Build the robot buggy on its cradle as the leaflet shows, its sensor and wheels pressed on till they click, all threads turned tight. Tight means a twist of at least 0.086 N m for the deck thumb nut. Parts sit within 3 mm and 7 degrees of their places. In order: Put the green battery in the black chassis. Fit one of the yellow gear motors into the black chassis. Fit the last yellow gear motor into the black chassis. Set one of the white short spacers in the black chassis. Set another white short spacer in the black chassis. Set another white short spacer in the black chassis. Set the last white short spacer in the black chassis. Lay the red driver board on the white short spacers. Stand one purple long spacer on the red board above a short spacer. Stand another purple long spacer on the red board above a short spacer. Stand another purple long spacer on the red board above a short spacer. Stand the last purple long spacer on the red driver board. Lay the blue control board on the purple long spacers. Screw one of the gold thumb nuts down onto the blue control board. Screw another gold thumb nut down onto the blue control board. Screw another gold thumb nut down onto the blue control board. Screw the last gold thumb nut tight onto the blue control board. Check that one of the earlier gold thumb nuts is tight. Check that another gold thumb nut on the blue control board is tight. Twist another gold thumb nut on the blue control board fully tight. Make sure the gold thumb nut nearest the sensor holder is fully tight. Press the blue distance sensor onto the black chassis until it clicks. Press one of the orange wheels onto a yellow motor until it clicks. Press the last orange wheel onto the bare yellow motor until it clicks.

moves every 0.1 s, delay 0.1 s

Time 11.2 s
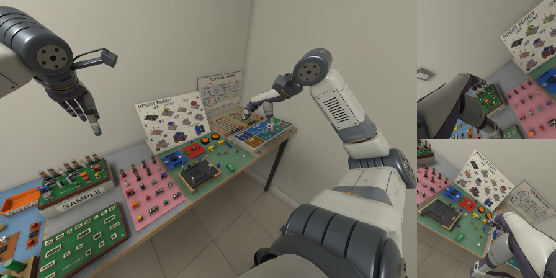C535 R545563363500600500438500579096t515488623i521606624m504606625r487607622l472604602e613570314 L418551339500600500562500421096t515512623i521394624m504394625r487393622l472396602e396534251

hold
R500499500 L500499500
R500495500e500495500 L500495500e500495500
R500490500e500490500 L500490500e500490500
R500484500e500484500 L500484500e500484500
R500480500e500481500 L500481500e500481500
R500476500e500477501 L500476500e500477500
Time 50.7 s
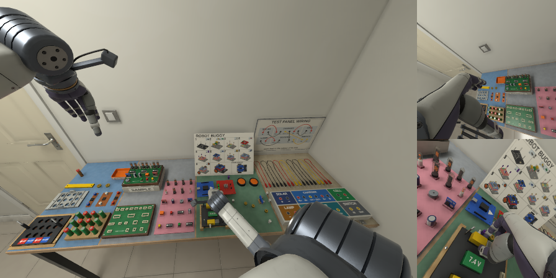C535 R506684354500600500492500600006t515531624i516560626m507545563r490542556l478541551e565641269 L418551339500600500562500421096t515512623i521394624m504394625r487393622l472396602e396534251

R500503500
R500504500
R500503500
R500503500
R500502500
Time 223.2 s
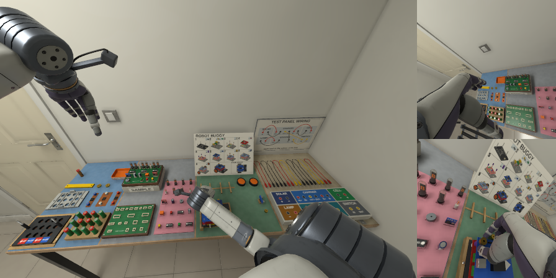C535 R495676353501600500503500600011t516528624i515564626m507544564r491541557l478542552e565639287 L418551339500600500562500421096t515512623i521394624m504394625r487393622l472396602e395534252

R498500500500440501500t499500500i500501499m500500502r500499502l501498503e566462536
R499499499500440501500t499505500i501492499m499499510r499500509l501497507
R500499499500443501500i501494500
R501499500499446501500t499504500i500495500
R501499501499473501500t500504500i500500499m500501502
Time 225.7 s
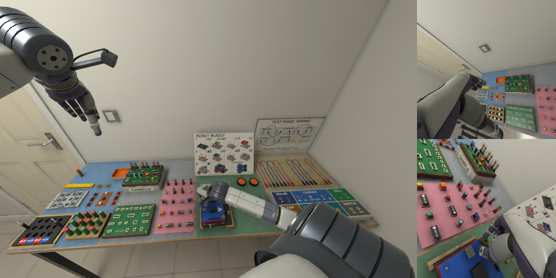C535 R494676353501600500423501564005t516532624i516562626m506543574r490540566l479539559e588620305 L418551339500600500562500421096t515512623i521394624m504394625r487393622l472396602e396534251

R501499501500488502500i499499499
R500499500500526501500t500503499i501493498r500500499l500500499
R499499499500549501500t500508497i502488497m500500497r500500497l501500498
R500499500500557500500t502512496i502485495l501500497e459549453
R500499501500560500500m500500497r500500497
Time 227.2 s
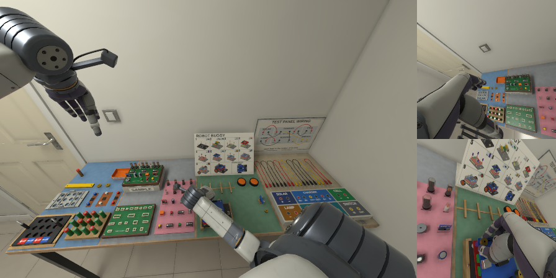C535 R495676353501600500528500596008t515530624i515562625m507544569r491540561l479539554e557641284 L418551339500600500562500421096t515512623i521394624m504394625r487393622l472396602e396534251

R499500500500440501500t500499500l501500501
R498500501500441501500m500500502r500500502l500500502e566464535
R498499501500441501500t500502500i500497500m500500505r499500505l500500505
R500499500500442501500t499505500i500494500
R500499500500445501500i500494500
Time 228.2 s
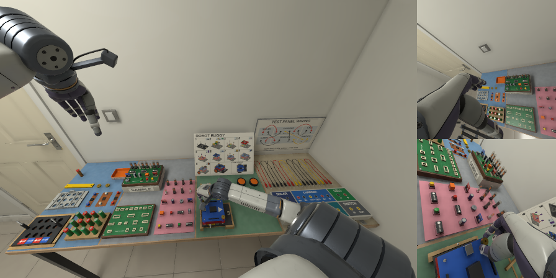C535 R495676353500600499441501581004t514533624i515561626m507544573r490540565l479539559e585625300 L418551339500600500562500421096t515512623i521394624m504394625r487393622l472396602e396534251

R500500501501561500500m500500497
R500499500500555500500i502485495m500500497r500500497l501501497
R500499500500534500500m500500497r500500497
R500499500500514499500m500500497l500500498
Rm500500497r500501497l500500498
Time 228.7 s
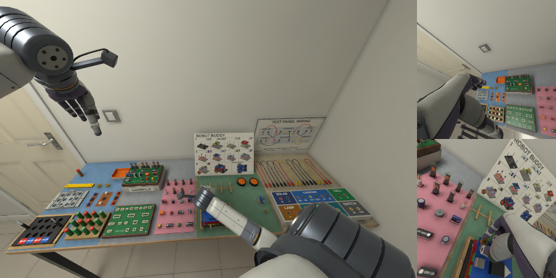C535 R495676353499600500510500600004t515533624i516560626m507544568r490540561l479540555e564640285 L418551339500600500562500421096t515512623i521394624m504394625r487393622l472396602e396534251

hold
Rt502513496m500500497r500501497l500501498
R499499499500503500500e499500502
R499500500500521500500i502486496m500500497r500501498l500501498
R500500500500543500500
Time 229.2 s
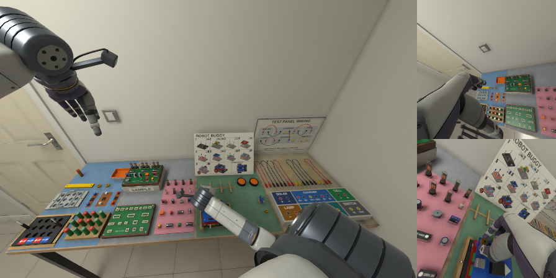C535 R495676353500600500521500598004t515533624i516560626m507544565r490541557l478541552e560640285 L418551339500600500562500421096t515512623i521394624m504394625r487393622l472396602e396534251

R500499500500556500500
R499499499500553499500t501510497i502489497m500501499r500501499e437501498
R499500499500518499500t500504499i500496499m500501500r500501500
R500500500500474499500t500499500i500501500m500500501r500499500
R502500500500448500500t501496500i500502499r500499501e563497505
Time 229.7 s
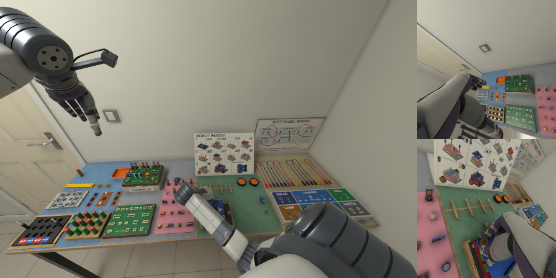C535 R495676353500600500561500579006t515532624i515561627m507545563r490542556l478541551e545642282 L418552339500600500562500421096t515512623i521394624m504394625r487393622l472396602e397534251

R502500500500441500500t500495500i500504499
R501500500500440500500t499495500i499505499m500500502r500499502l500500503
R499500500500441501500t499498500m499499507r500499506l500499503e571471527
R498499500500440501500t500501500i500501500m499500505l500500504
R499499500500441501500t500506500i501495500m499499508r500500507l501498506
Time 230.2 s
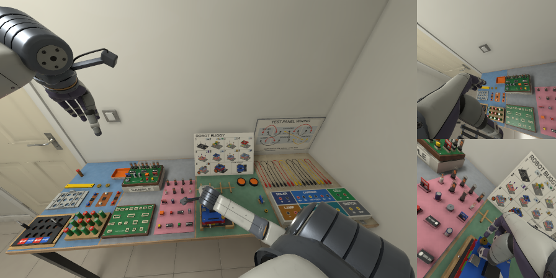C535 R495676353501600500462500593013t515528624i515567625m506544569r490540562l478540554e579631294 L418551339500600500562500421096t515512623i521394624m504394625r487393622l472396602e396534251

R500499500500443501500m500500505
R501499500499446501500t499505500i500494500
R501499502499474501500t500504500
R501499502500513501500t500504500i500499500
R500500499500542501500t500503499i501495499
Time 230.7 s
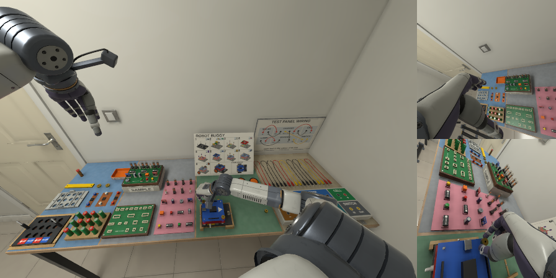C536 R495676353501600500419501558005t515533625i515562626m506544574r490540566l479539559e590616308 L418552339500600500562500421096t515512623i521394624m504394625r487393622l472396602e396534251

R500499499501554501500t501508497i501491497m500500498r500500498l500501499
R500499501501559500500t502512496i502486495m500500497r500500497l501500497
R501500502500560500500t503512496i502485495m500500497l501500497
R501500502500560500500m500500497r500500497l501500497e433533469
R501499501500560499500t502512496i502487496m500500497r500500497
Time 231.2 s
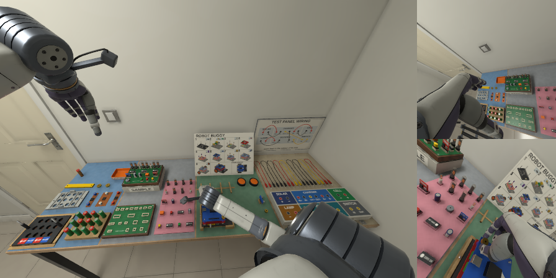C535 R495676353499600499504501600004t515534624i516560625m506544571r491540563l479539556e566639287 L418551339500600500562500421096t515512623i521394624m504394625r487393622l472396602e396534251

R501499500500560499500m500500497l500500498
R501499499500559499500t501513496m500500497r499500497l500500498e429506495
R500499499500542498500t500508498i501493498m500500499r500500499l500500499
R500499499500498498500t500502500i500499500m500500501r500500501l500500501
R501500500500461499500t501498500i500502500m500500502
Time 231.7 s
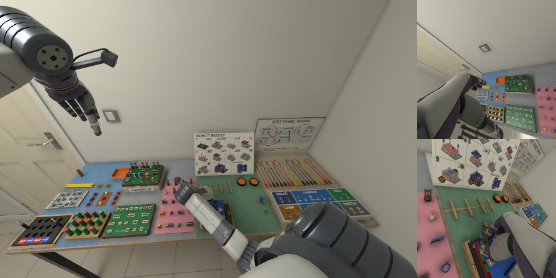C536 R495676353500600500569500572004t514533624i515561626m506544568r491540560l479539554e542642282 L418551339500600500562500421096t515512623i521394624m504394625r487393622l472396602e397534251

R502500499500443500500t501496500i499503500e570494506
R502499499500439501500t500496500
R500500499500438501500i500502500
R498500500500439501500t500499500i500502500m500500501r500500501l501500501e571466531
R498500499500439501500m500500502r500500502l500500502
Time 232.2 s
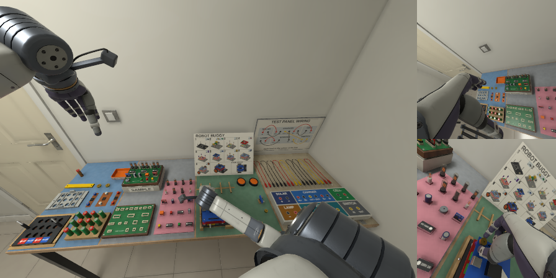C535 R495676353501600500475500597010t516529625i515564626m507544570r491540562l479539555e575634291 L418551339500600500562500421096t515512623i521394624m504394625r487393622l472396602e396534251

R499499499500440501500t499506500i500494500m500499505r500500504l500500504
R500499498500442501500
R501499499500452501500t499500500i501493500
R501499500500488501500t499502499i501496499
R500500500499525501500t500507498i502491497m500500499
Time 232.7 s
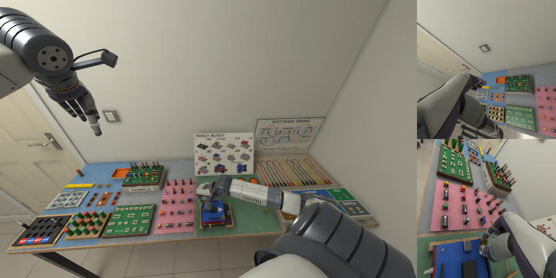C536 R495676353501600501415501552006t516531625i516560626m507543575r491540566l479539559e591614311 L418551339500600500562500421096t515512623i521394624m504394625r487393622l472396602e396534251

R499500497499548501500t501513497i502488496m500500497r500500497l500500498
R500499498501556501500t503516495i502487495
R500499499501559500500m500500497l501500497
R500499500500559500500t506514496m500500497r500500497
R500499500500559499500i502486495m500500497l501501498e432529473
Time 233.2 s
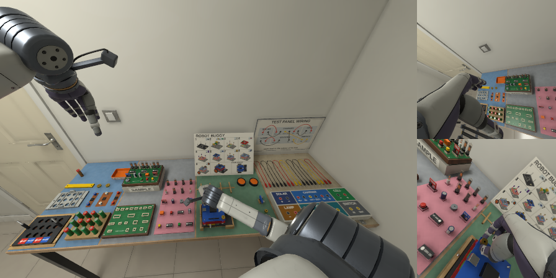C535 R495676353499600499493501600003t513533624i516559626m507543571r491540562l479539556e570637289 L418551339500600500562500421096t515512623i521394624m504394625r487393622l472396602e396534251

R499499499500559499500m500500497r499500497l500500498
R499499499500552499500
R499499499500544499500t506514496m500500497r500501497l500500498
R499499499500528499500
Rt507514496m500500497r500501498l500501498
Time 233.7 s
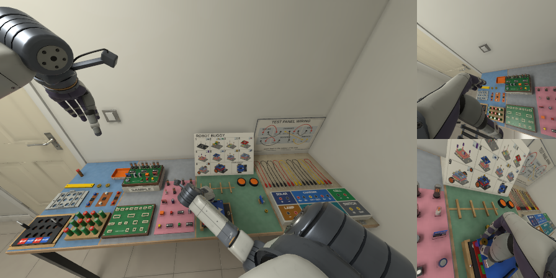C535 R495676353500600500569500572003t513533624i517559626m507543566r490541558l479540553e541643282 L418551339500600500562500421096t515512623i521394624m504394625r487393622l472396602e396534251

hold
R499499499500500500500
Rt508514496m500501498r500501499l500501499
hold
Rt506509497i500491497m500500499
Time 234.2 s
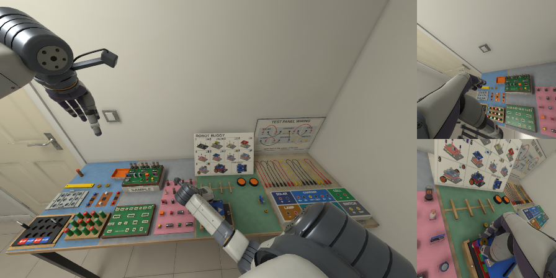C535 R495676353500600500571500570004t513533624i517559626m507544563r490542557l478541552e540642282 L418551339500600500562500421096t515512623i521394624m504394625r487393622l472396602e396534251

Rt501502499i500498499m500499501r500499500l500499500
Rt500498500i500501500r500499501l500499501
Rt500496500i500503500
Rt501494500i500505499m500500502r500500501
Ri499505499m500500505r500499503l501499502
Rt501498500i498504499m500500506r500500506l501498503
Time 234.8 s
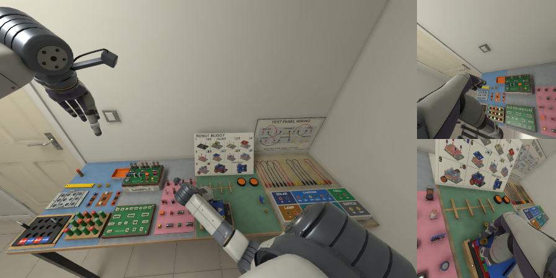C535 R495676353500600500571500571012t514528624i517566625m507543566r491540558l478540553e540642282 L418551339500600500562500421096t515512623i521394624m504394625r487393622l472396602e396534251

Rt501500500i498501500m500500506r500500505l501499505
R501497501500499500500m499500505r500499503e504500504
R503485501500496499500m499500502r500500502l500500503
R508476500500492498500t501499500m500500502r500500502
R520479499500488497500m500501502l500500502
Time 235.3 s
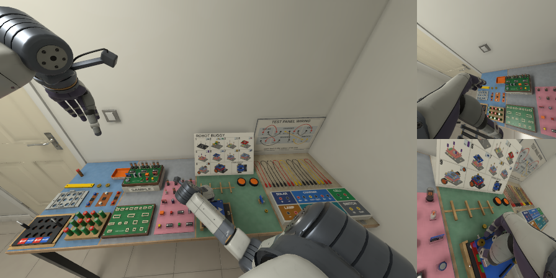C535 R496670353501600500567499574013t515527624i515567625m506543573r491540564l479539558e543642284 L418551339500600500562500421096t515512623i521394624m504394625r487393622l472396602e396534251

R533488498499484496500r499500502
R544500499499482496500
R551508499499481495500e565490491
R554512498499480495500
R553512499499480495500
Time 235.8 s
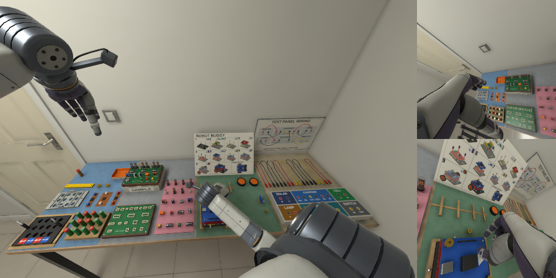C535 R519670353509600500540496592014t515527624i515567625m506544574r490540566l479539560e570639281 L418551339500600500562500421096t515512623i521394624m504394625r487393622l472396602e396534251

R552512498499481496500
R552512498499481496500
R553513498499481495500e562460488
R553513498500480495500e558454491
R552513498500481496500
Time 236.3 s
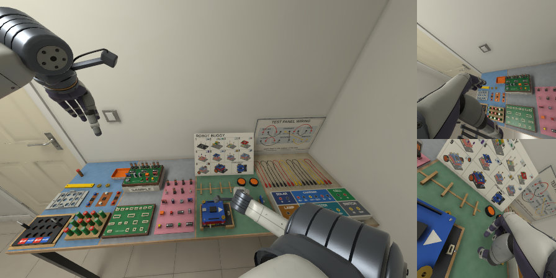C535 R546677352517598503506496600014t515526624i515567625m506544574r490540566l479539560e602621275 L418551339500600500562500421096t515512623i521394624m504394625r487393622l472396602e396534251

R553513498499481496500
R553512498499481495500
R552513498499481495500
R549514498500481496500e524456500
R544515498500482496500e517464503
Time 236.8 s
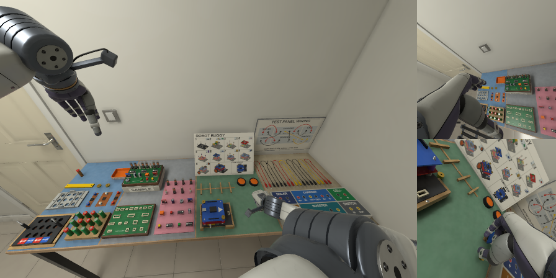C535 R573683352523597509471498596014t515526624i515567625m506544574r490540566l479539560e621596273 L418551339500600500562500421096t515512623i521394624m504394625r487393622l472396602e396534251

R531514499500486497500e509479503
R518512499500492498500
R508508499500496499500
hold
hold
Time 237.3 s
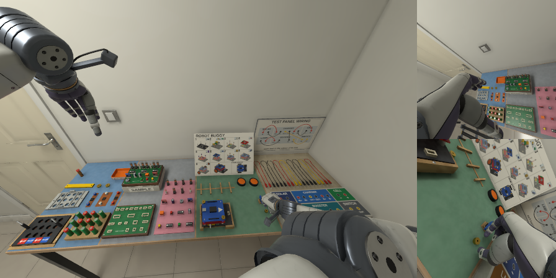C535 R583688352525596512458499591014t515526624i515567625m506544574r490540566l479539560e623591274 L418551339500600500562500421096t515512623i521394624m504394625r487393622l472396602e396534251

hold
R498505502499500500500
R498511503
R498514503
R499514501500500499500t500504500i500495500
R500510500
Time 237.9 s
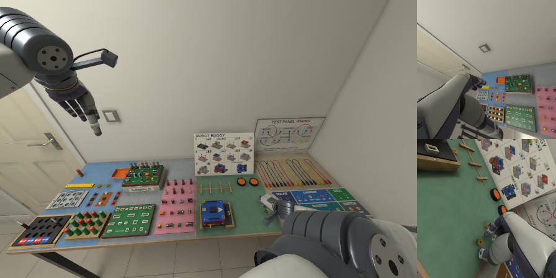C535 R582693352525596511458500591014t515527624i515567625m506544574r490540566l479539560e621595275 L418551339500600500562500421096t515512623i521394624m504394625r487393622l472396602e396534251

Ri501495500
R500502500t500503500i501495500
Rt500503500i501495500
Rt500499500i500499500
Rt500503499i500496498m500500499r500501499l500500499
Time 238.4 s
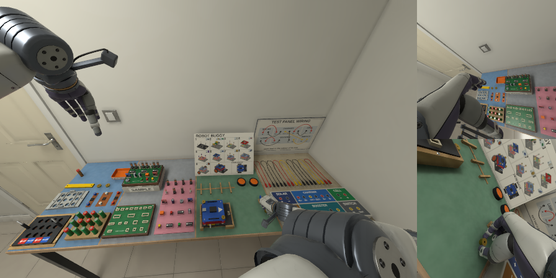C535 R582695353525596512458500591007t515530624i516561626m506544574r490540566l479539560e620596275 L418551339500600500562500421096t515512623i521394624m504394625r487393622l472396602e396534251

Rt501505499i501495498m500500497r500500497l501500497
Rt501507499
Rt501505499i500497500m500500497r500500497l501500497
R498496500m500500497r500501497
R496490500500498500500t501503499i500497499m500500497l500501498
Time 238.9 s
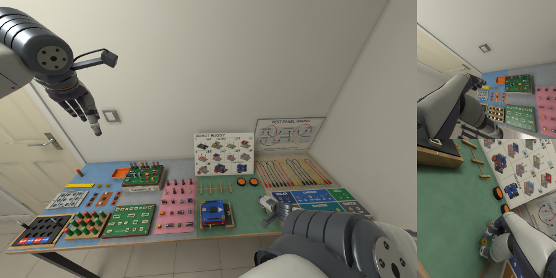C535 R582695353525596511458500591006t515531624i516560626m506544571r490540562l479539556e621596275 L418551339500600500562500421096t515512623i521394624m504394625r487393622l472396602e396534251

R486484501500495501500
R472482502500492501500r500501499
R459482502500489500500
R452482502500488500500
R450483503501487500500
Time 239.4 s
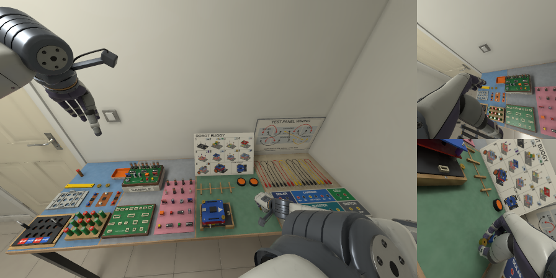C535 R569687353523596515446500584006t515531624i516560625m506544569r490541560l479540555e621591283 L418551339500600500562500421096t515512623i521394624m504394625r487393622l472396602e396534251

R450484503501487501500e494497530
R451484502500487501500e492496533
R450483503500487501500
R450483503500487500500
R450483502500487500500
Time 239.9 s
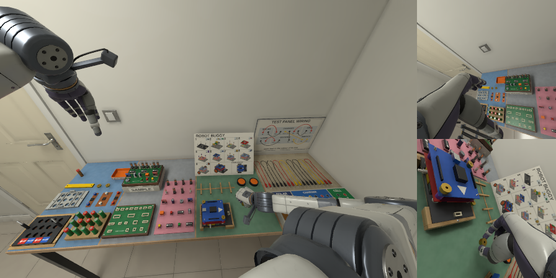C535 R543678354519596521428499570006t515531624i516560625m506544569r490541560l479540555e616592298 L418551339500600500562500421096t515512623i521394624m504394625r487393622l472396602e396534251

R452484502500487501500
R453486502500487501500
R461492502500489501500
R472499502500491501500
R485503501500495500500
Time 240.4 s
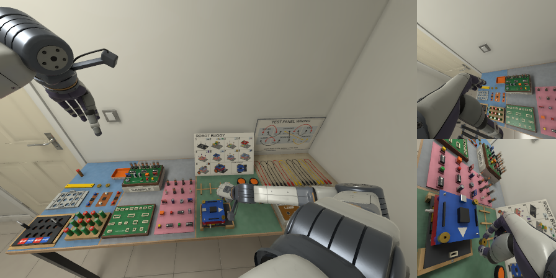C535 R520672355513596524415498553006t515531624i516560625m506544569r490541560l479540555e608597308 L418551339500600500562500421096t515512623i521394624m504394625r487393622l472396602e396534251

hold
hold
R501500500500500501500
R500500500
hold
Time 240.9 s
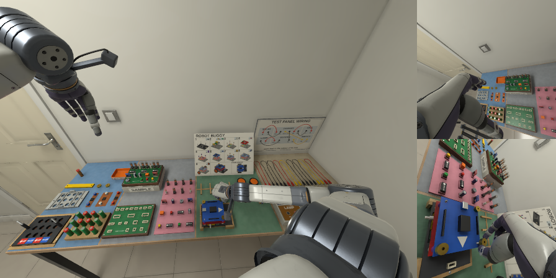C535 R517673355512596525414498550006t515531624i516560625m506544569r490541560l479540555e607598308 L418551339500600500562500421096t515512623i521394624m504394625r487393622l472396602e396534251

hold
R500502500500499500500
R501503500
R501503500
R501503500
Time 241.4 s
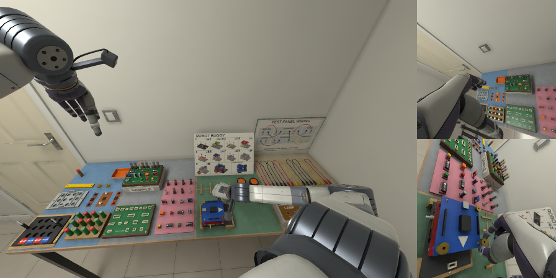C535 R517673355512596525413498549006t515531624i516560625m506544569r490541560l479540555e607599308 L418551339500600500562500421096t515512623i521394624m504394625r487393622l472396602e396534251

R500503500
R500503500
R500503500
R500503500
R500502500
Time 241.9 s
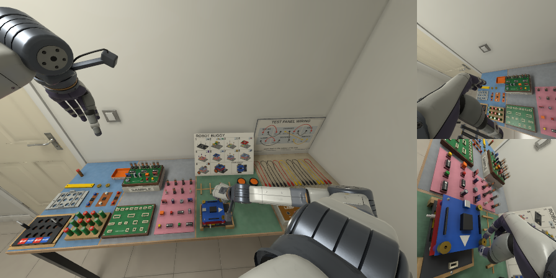C535 R517675355512596525413498550006t515531624i516560625m506544569r490541560l479540555e606600308 L418551339500600500562500421096t515512623i521394624m504394625r487393622l472396602e396534251

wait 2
Rt500502500i500499500
Rt500499500i500499500
Rt500498500i500502500
Rt500498500
Ri500502500
Rt500501500i499503500m500500501r500500501l500500501
R500501500498499500500t500501500i499503500m500500502r500500502l500500502
R500501500496498501500m500499504r500499503
R501500501493497503500i500502500r500499503l500500502
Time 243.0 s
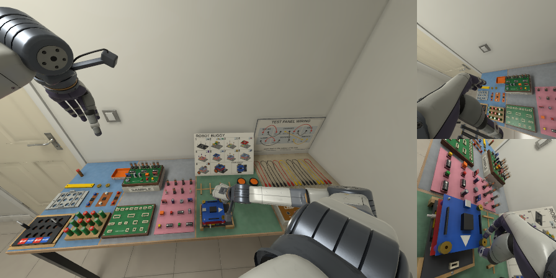C535 R517676355512597523413499549010t515529624i515563625m506544570r490541562l478540556e606598309 L418551339500600500562500421096t515512623i521394624m504394625r487393622l472396602e396534251

R502500501489496505500t500499500m500500502r500499503l500500502
R502500502488495506500m500500502r500500502
R501500502488495506500
R501500502490496504500r500500501l501500501
R501500501493497503500
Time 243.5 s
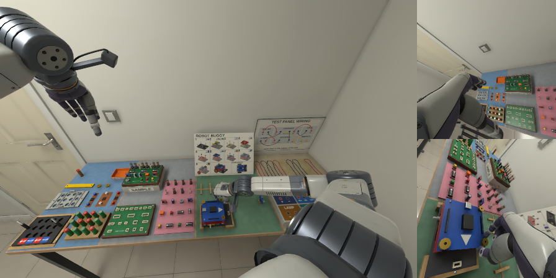C535 R518676355503600506409500542011t515528624i515565625m506543574r490540565l478540558e606588317 L418551339500600500562500421096t515512623i521394624m504394625r487393622l472396602e396534251

R501500500495498502500l500499501
hold
R500500500
hold
Rt500505500i500496500l501500500
hold
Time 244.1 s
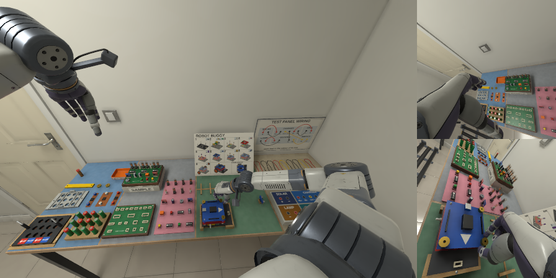C535 R518676355500600500408500540011t515528624i515565625m506543574r490540566l478539560e605586319 L418551339500600500562500421096t515512623i521394624m504394625r487393622l472396602e396534251

Ri500496500
Rt500499500i500496500
Rt500503499i500497499
Rt501509498i501493498m500500498r500501498l500500498
Rt501514496i502489496m500500497r500500497
Rm500500497r500500497l501500497
